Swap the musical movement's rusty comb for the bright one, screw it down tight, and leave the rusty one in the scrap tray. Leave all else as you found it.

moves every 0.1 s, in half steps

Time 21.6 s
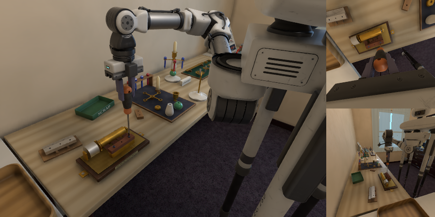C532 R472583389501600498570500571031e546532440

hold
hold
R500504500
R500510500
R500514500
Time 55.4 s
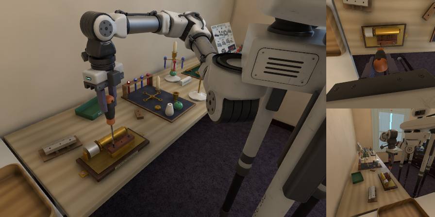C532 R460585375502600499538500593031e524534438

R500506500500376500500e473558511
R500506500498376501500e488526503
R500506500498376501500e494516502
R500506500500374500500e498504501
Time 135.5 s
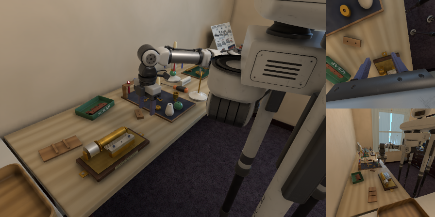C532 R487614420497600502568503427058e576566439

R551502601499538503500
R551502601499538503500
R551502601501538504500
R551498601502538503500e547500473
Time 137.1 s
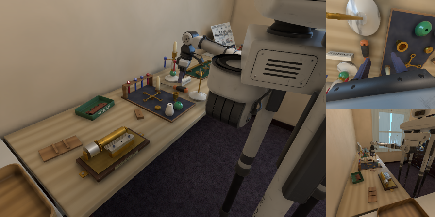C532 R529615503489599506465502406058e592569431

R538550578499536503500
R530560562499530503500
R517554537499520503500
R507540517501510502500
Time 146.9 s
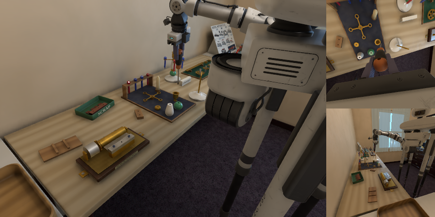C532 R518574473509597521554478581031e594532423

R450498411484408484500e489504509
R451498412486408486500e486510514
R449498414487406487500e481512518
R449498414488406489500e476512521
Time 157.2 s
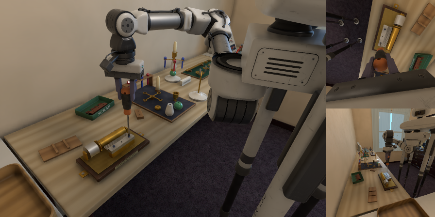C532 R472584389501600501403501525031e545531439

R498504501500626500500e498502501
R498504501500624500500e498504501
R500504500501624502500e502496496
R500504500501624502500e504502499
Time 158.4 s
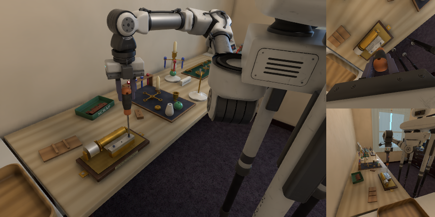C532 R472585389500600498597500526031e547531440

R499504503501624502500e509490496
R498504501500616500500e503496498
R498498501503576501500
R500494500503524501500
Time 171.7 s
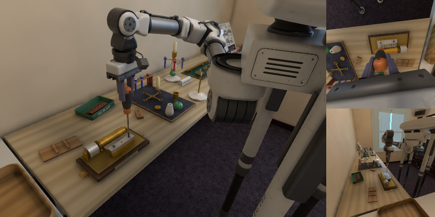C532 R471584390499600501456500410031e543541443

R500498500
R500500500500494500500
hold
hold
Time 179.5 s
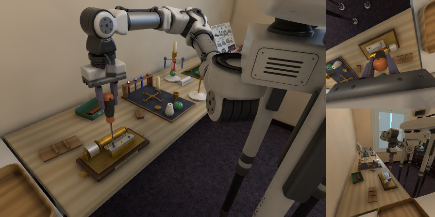C532 R460583375500600501424501435031e525531437

R501514502500508500500
R501512502500546500500e497512502
R498504501500588500500e501496497
R498502501500612500500e500500500
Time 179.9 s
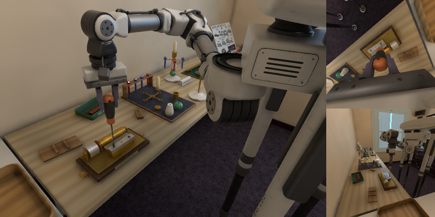C532 R460584375501600500408501461031e525531437

R498502501500618500500e500500500
R500502500500618500500e498506501
R500502500500618500500e499508503
R500502500500618500500e503500501
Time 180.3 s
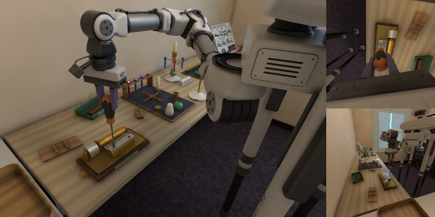C532 R460584375501600500409501542031e525532438

R498502501500616500500e503498501
R498502501500616500500e506492498
R498502501500618500500e502506503
R500502500501618502500e504504502
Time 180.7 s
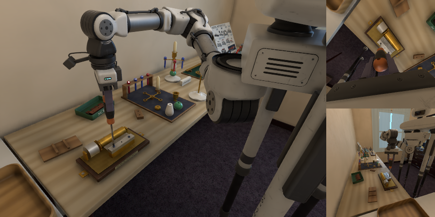C532 R460584375501600499470501595031e525531438

R500502500501618502500e502506503
R500502500501616502500e507494500
R498504501500616500500e504494499
R498504501500618500500e501502502
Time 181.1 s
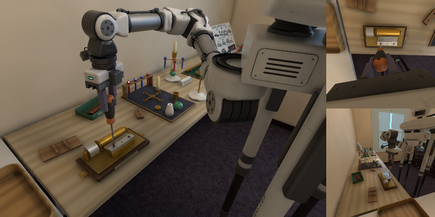C532 R460585375500600499550501587031e526531438

R498504501500618500500e503500501
R500504500501618502500e499506503
R500504500501618502500
R500504500501616502500e503498501
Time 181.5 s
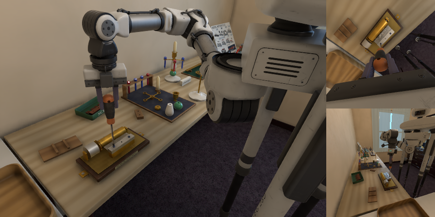C532 R460585375500600500598501521031e526531438

R498502501500610500500
R498498501500570500500e502492496
R498492501501520502500
R500490500501456502500
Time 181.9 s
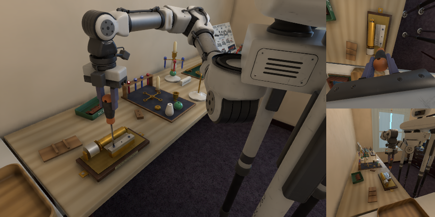C532 R460584375499600500596500471031e526529437

R500494500501408502500e483540511
R500498500500382500500e483540511
R500500500500378500500
R500500500500378500500e479548509
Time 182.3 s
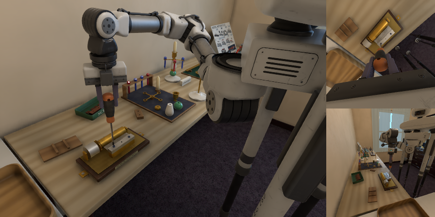C532 R460583376499600499590501543031e523538439

R500500500500378500500e489522502
R500500500500378500500e494506499
R500498500501378502500e498496497
R499500498500376500500e497498499
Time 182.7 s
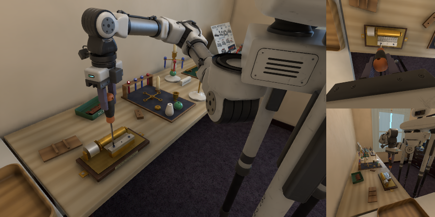C532 R460583375500600499526501597031e522541440

R500500500502376499500e496496498
R500500500500378500500e497500499
R500498500500378500500e496504501
R500500500500378500500e499494498
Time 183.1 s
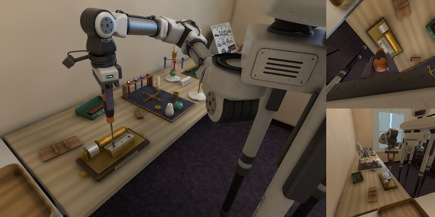C532 R460583375501600499443501582031e521541440

R502500499501376502500e497502499
R502500499501376502500e502494499
R500500500500376500500e499496498
R500500500500378500500e502494499
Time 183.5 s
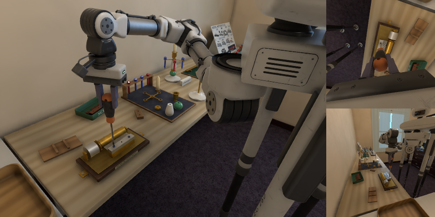C532 R460583375501600500400501508031e521540439

R500500500500378500500e502496499
R500498500500378500500e501500502
R500498500500376500500e502494499
R500500500500376500500e499506503
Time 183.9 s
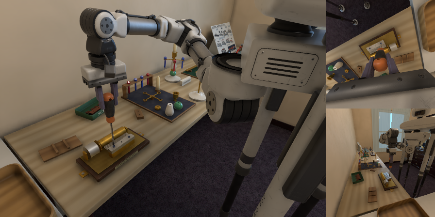C532 R460583375501600501429501429031e521540439

R502500499500384500500e503498501
R500500500500426500500e506488498
R500500500500470500500
hold
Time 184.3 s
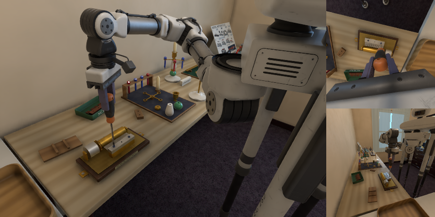C532 R460583375500600501477501403031e521539439

hold
R500504500
R500510500500508500500
R498508501500548500500
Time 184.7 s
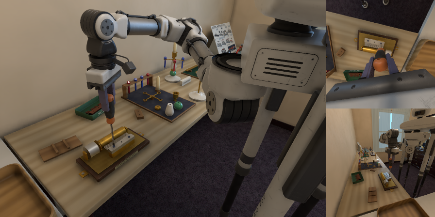C532 R460584375500600501476501403031e521539439

R498504501500592500500e516458492
R500502500500618500500
R500502500503622501500e511468491
R500502500502622499500
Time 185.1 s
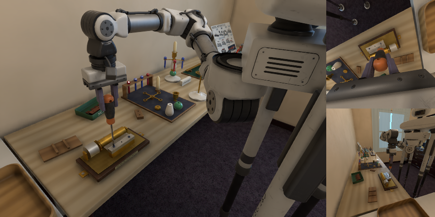C532 R460585375500600500417501445031e524532438

R498502501500624500500e502496499
R498502501500624500500e499504503
R500502500500622500500e498504501
R498502501500622500500e499510503
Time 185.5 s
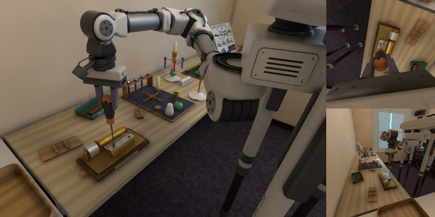C532 R460585375501600500404501528031e525531437

R500502500500624500500e501506502
R498502501500624500500e501504502
R500502500500624500500e502504503
R500502500500622500500e506498501
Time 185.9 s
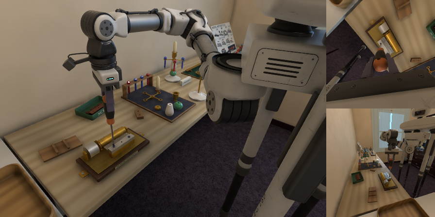C532 R460585375501600499460501592031e525532438

R500502500500622500500e501504502
R498502501500624500500e506498501
R498502501500624500500e501502502
R500502500500622500500e504500502
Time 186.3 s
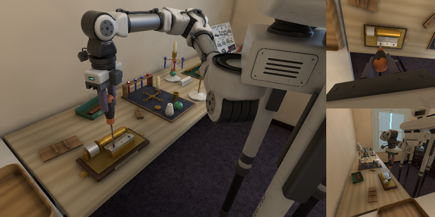C532 R460585375500600499545501589031e525531438

R500502500501622502500e506496501
R500502500501624502500e504502502
R498502501500624500500e504494499
R498502501500622500500e498502501
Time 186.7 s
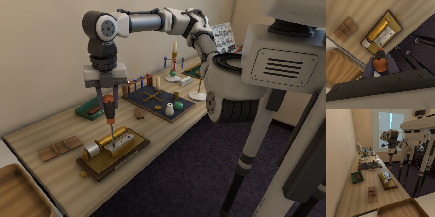C532 R460585375500600500597500523031e526531437

R498502501501614502500
R500496500501574502500
R498492501501524502500
R498490501501458502500
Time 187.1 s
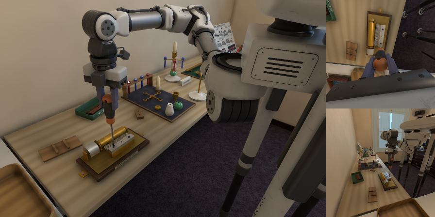C532 R460584375499600500596501470031e527529437

R500494500500406500500
R500498500500382500500e483548514
R500500500500378500500e484540508
R500500500500378500500
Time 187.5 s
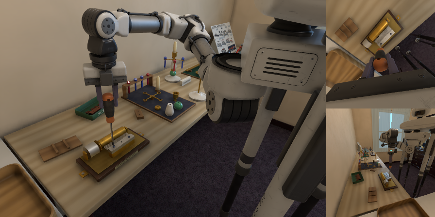C532 R460583376499600500590501543031e523537439

R499500498500378500500e488524503
R500500500500378500500e491514501
R500498500500376500500e499496498
R502500499500376500500e494504499
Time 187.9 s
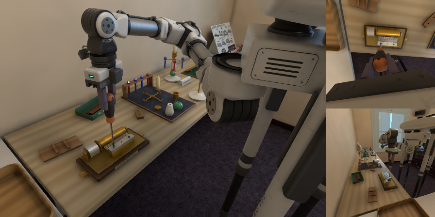C532 R460583375500600499525501597031e521542440

R500500500501378502500e498494497
R500500500500378500500e499494498
R500500500500376500500e499496498
R502500499500376500500e499496498
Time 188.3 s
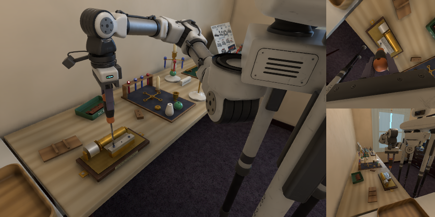C532 R460583375501600499442501582031e521541440

R500498500501378502500e497502499
R500498500501378502500e502492499
R500500500500376500500e499496498
R500500500500376500500e499496498
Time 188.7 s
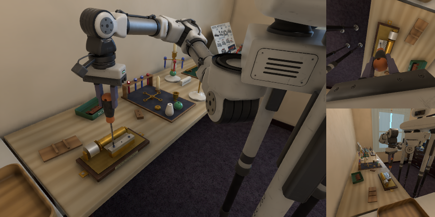C532 R460583375501600500400501508031e521540439

R500500500500378500500e496506501
R502500499500378500500e497502499
R502500499500376500500e502496499
R500500500500376500500e501502502
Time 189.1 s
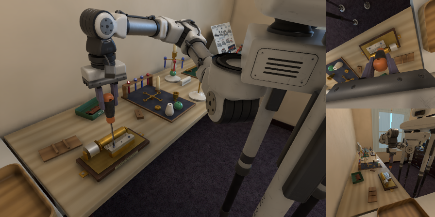C532 R460583375501600501430501429031e521540439

R500498500500386500500e507488500
R500500500500426500500e509484499
R501500502501470502500
hold
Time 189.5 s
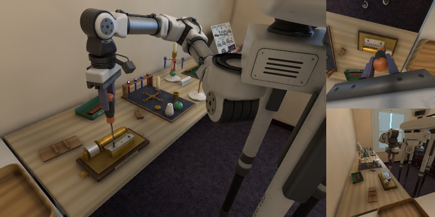C532 R460583375500600501477501403031e522539439

R500498500
R499500498
R499506498
R499510498499508498500
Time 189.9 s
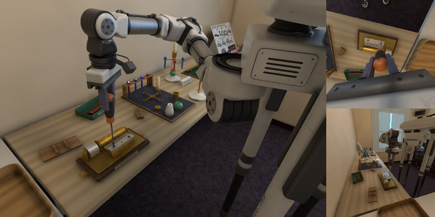C532 R460584375500600501477501403031e522539439

R499508498499548498500e507480496
R500504500500592500500e518456491
R500502500501616502500
R500502500500622500500e508478494
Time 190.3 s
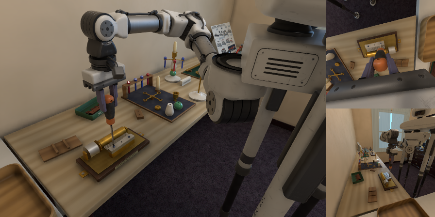C532 R460585375500600501430501428031e524532438

R498502501500622500500e502496499
R500502500500622500500e500500500
R500502500500624500500e501504502
R500502500500624500500e502498499
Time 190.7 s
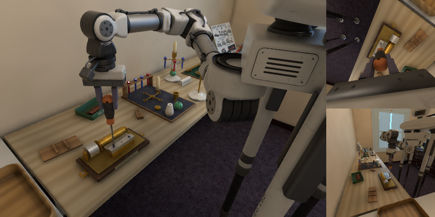C532 R460585375501600500400501507031e524532438

R498502501500624500500e502504503
R498502501500622500500e503498501
R498502501498622501500e504504502
R500502500498624501500e504506502
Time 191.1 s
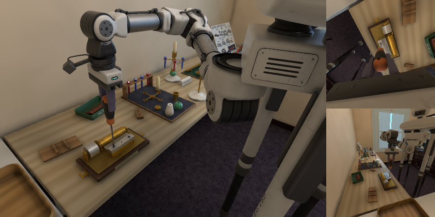C532 R460585375501600500441501581031e525531437

R500502500500624500500e506498501
R500502500500622500500e502504503
R500502500498622501500e506500501
R500502500498622501500e504504502
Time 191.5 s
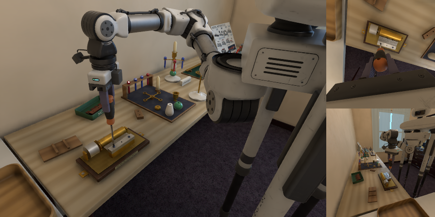C532 R460585375500600500524500597031e525531438

R500502500498624501500e503502501
R499502498500624500500e497502499
R497502499500624500500e497508502
R498502501498622501500e501506502
